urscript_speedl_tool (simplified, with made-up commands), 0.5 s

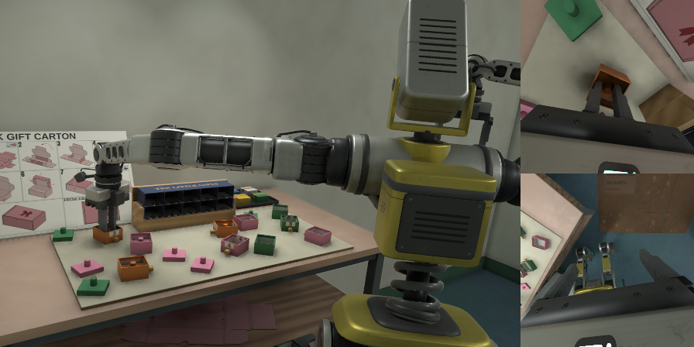R 561 148 1147, 0 100 0, 100 0 -7, 110. L -380 450 1088, -1 100 1, 46 0 89, 20. Base. Camera 490, 2 23 97, 100 -9 0

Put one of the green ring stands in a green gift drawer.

right: speedl(in_tool([0.000, 0.000, 0.000, 0.00, 0.00, 0.00]), a=5)
right: rq_move(0)
left: speedl(in_tool([-0.010, -0.011, -0.047, 0.00, -0.01, -0.03]), a=5)
left: rq_move(207)
set_base([0.000, 0.000, 0.000])
